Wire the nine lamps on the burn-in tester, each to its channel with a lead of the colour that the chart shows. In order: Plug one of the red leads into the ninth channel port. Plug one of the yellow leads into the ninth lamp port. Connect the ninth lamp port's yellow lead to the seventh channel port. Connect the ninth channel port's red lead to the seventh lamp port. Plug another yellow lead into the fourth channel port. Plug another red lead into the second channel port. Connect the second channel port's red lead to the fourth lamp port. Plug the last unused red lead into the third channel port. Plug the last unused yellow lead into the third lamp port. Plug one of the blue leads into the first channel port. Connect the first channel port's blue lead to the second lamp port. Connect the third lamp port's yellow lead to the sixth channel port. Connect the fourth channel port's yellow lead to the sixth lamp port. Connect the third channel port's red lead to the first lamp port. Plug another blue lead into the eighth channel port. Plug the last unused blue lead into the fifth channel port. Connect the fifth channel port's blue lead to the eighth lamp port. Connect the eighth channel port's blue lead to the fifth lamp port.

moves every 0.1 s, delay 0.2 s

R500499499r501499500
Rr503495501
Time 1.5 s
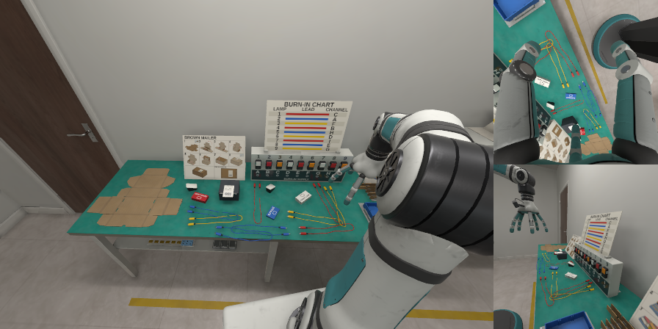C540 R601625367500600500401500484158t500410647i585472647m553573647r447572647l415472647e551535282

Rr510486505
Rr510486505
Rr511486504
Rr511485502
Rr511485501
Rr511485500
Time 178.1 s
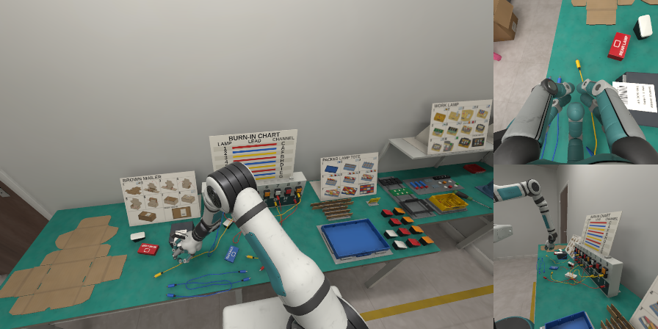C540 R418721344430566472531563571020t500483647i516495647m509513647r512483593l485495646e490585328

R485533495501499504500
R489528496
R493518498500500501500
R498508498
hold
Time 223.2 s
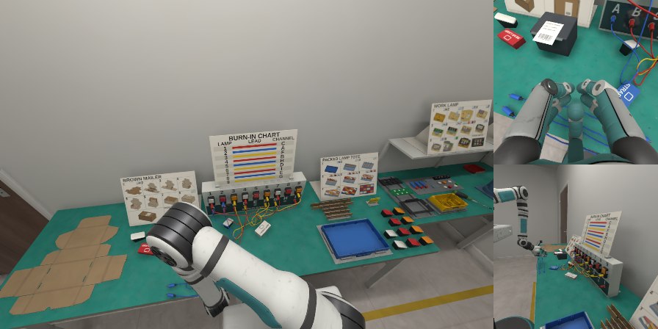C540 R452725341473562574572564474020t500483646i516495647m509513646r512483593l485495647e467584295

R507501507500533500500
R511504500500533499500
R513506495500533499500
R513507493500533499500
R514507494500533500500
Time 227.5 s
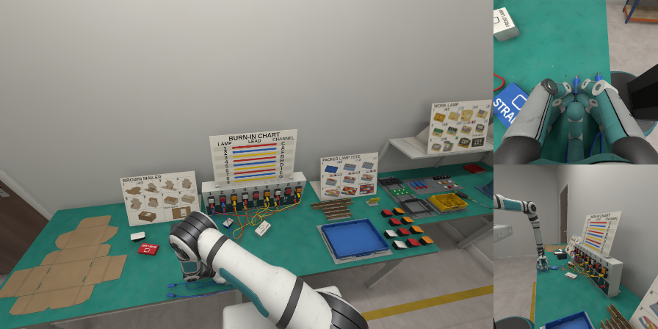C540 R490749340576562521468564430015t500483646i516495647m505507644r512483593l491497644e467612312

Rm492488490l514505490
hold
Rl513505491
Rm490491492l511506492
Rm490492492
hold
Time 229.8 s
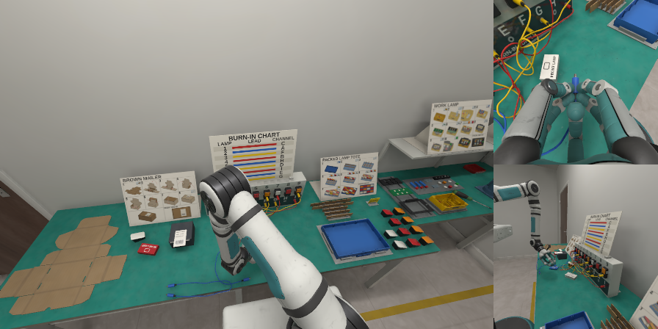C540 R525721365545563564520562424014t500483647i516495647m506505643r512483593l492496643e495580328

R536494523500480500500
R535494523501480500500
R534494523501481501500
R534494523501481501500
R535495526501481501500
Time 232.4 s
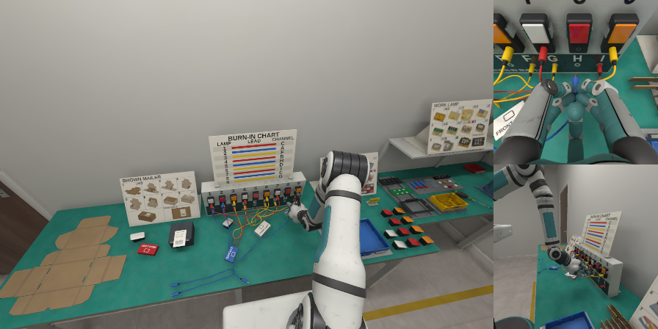C540 R564720413488563576566562459014t500483647i516495647m506505643r512483593l492496643e564582341

R499506513
R499512520500499501500
R499518522
R499523519501500500500
R499524514
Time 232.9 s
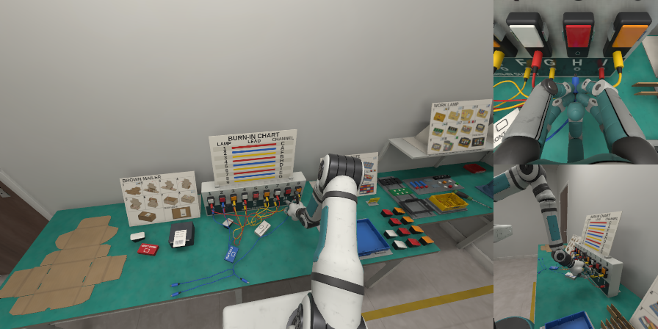C540 R564726422487564576566563459014t500483647i516495647m506505643r512483593l492496643e564589344

R500522508
R500516504
R500509501
hold
R500500499500499500500
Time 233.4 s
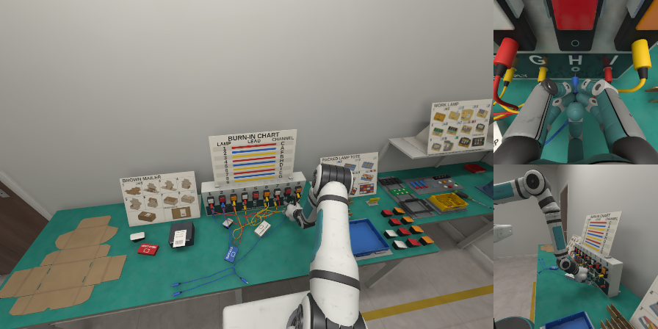C540 R564736426487563577566563459014t500483647i516494647m506505643r512483593l492496643e563600348

hold
hold
hold
hold
hold
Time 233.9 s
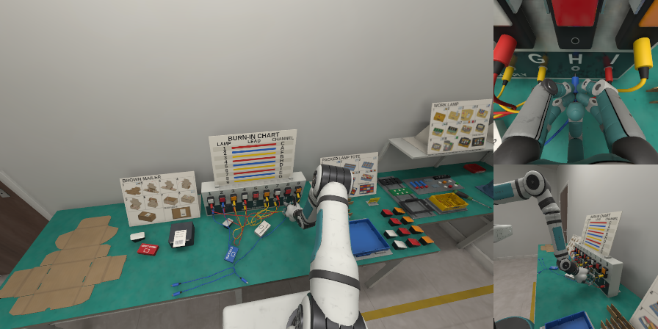C540 R564736426487563577567563460014t500483647i516494647m506505643r512483593l492496643e564600348

hold
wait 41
R499501503498502500500
R498502506495503499500
R497502508496502499500
R497501507498501500500
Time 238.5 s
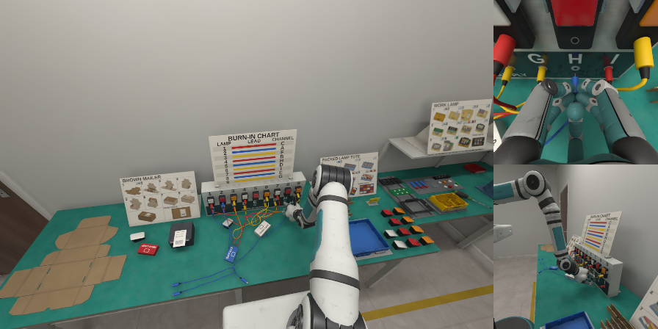C540 R564737427488564576566562457014t500483647i516494647m507504643r512483593l492496643e562599348

R498500506
R499499506
R499500507
R498499509500500500500
R498498510
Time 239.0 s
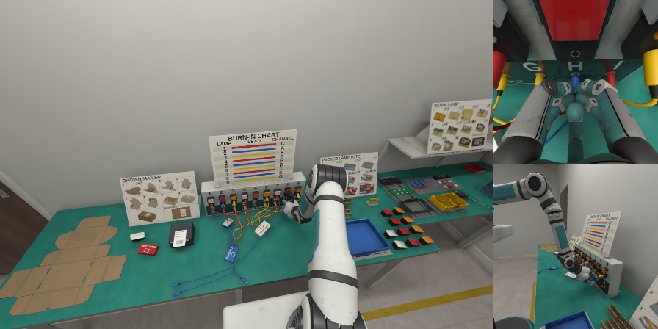C540 R563737431490567574565560454014t500483647i516494647m506505643r512483593l492496643e561600349

R498496511
R497496512
R497495513
hold
R498496509
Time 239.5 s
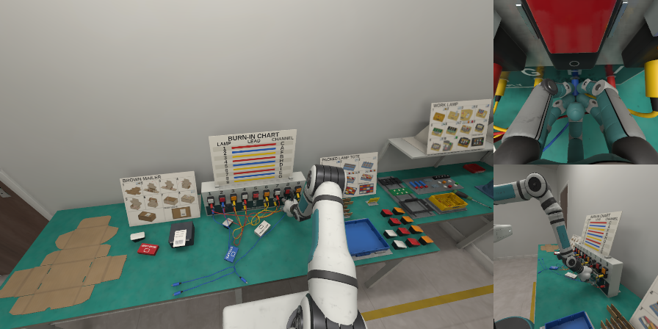C540 R562737434490568573565560454015t500483647i516495647m505508643r512483593l491499643e560601350

R499498506
R499500503
R500502499
R500502496
hold
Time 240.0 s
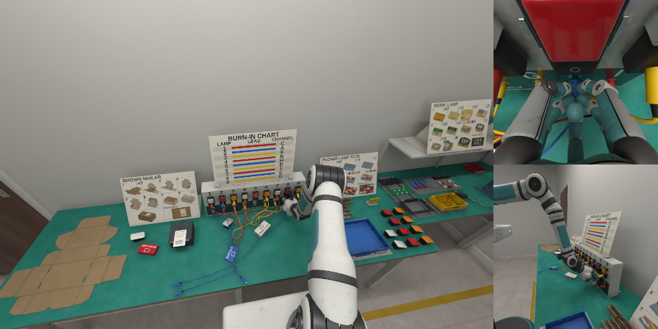C540 R562737434490567573565560454015t500483647i516495647m506507643r512483593l491498643e560601349

hold
R500499499
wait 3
Rm503504500l495498500
Rm504506500l493498500
Rm504506500l493498500
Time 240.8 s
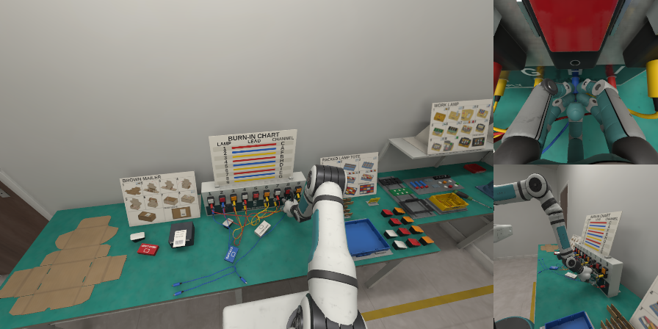C540 R563737433490567574565560454015t500483647i516494647m507505643r512483593l492496643e560601349

Rm504508501l492498501
Rm502506503l495499503
Rm499502503l499501503
Rl502501502
Rm498500502l502501501
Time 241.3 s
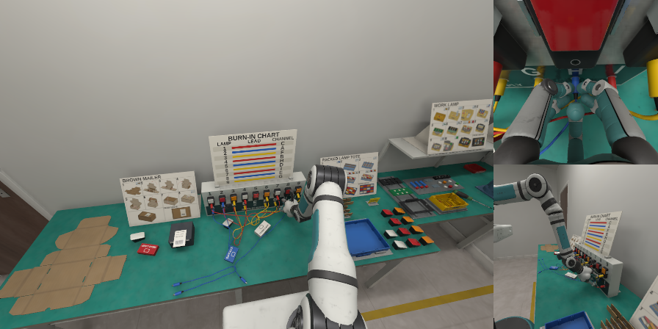C540 R563737433490567574565560454021t500483647i516495647m512513644r512483593l482493644e560601349

Rm499501502l501501501
hold
hold
R499490489
R497479478
R490472469500499500500
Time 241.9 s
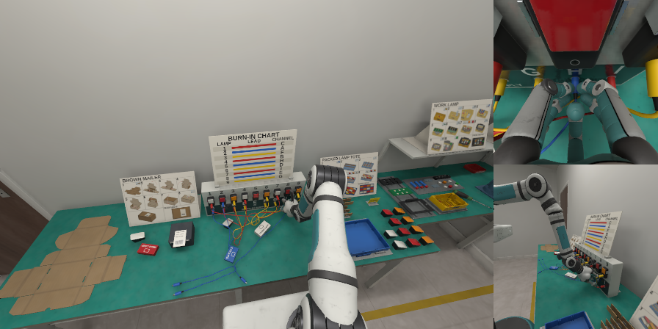C540 R563737432490567574566560454020t500483647i516495647m510512646r512483593l484495647e560599348

R482471463500497500500
R476473460500490501500
R472477459500483501500
R471484457500479501500
R469491456501478501500
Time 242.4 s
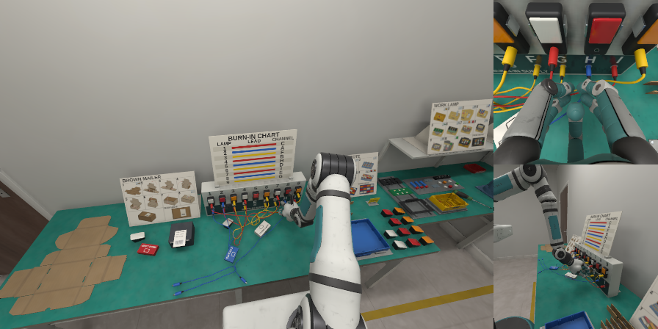C540 R552722412480567572571560464020t500483647i516495647m510513647r512483593l484495647e559581342

R468496456501478502500
R468498456500478502500
R468498456500478501500
R468499456500478501500
R465499457500478502500
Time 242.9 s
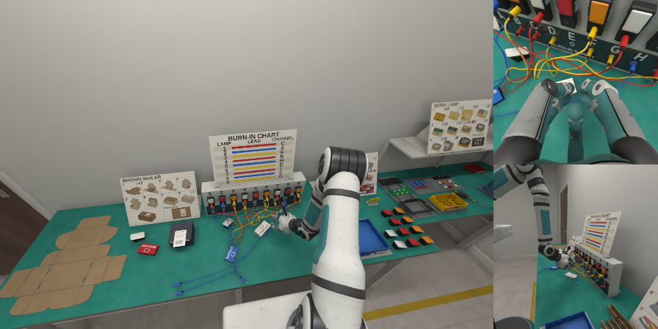C540 R534719388453566559579561494020t500483647i516495647m510513647r512483593l484495647e561577339

R463499460500478502500
R458500466501477501500
R453501472501477501500
R450501476500478502500
R450500478500479502500
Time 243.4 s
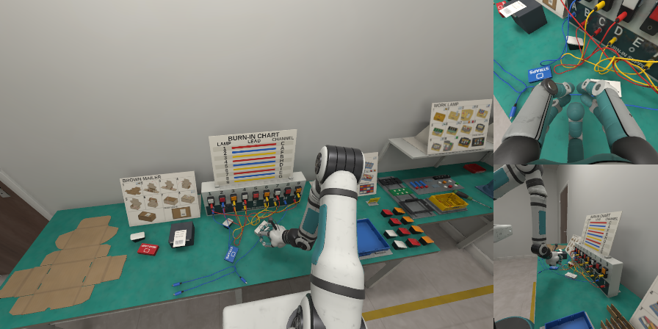C540 R512719368432564536574563526020t500483647i516495647m510513647r512483593l484495647e554577341

R450500478500478501500
R450500478500478501500
R450500479500479501500
R450500479501479501500
R450500479501479502500
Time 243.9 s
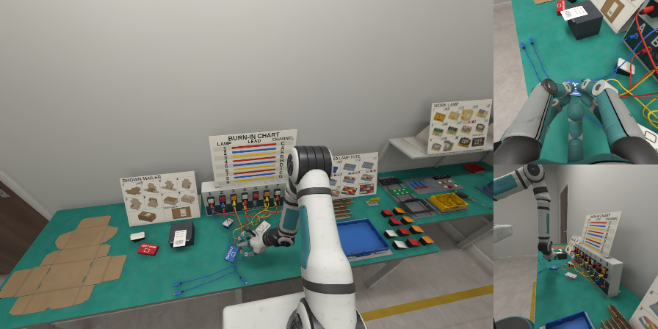C540 R485719355423563507557564552020t500483647i516495647m510513647r512483593l484495647e534578342

R450500479500479502500
R450500479500479501500
R450501479500479501500
R451505479500483501500
R453511480500487501500
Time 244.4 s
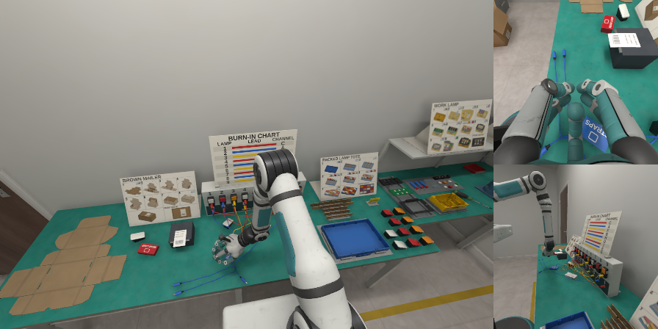C540 R460720345425562479534564569020t500483647i516495647m510513647r512483593l484495647e512581338

R461521482
R469530485500498501500
R479529490
R487522494
R495511497
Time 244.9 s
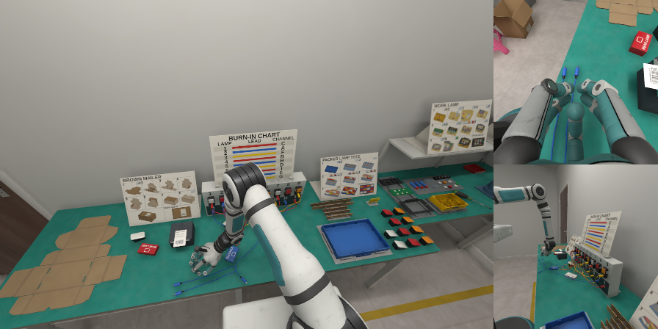C540 R438731335429562467521564573020t500483647i516495647m510513647r512483593l484495647e495594336

hold
R501499499
hold
hold
hold
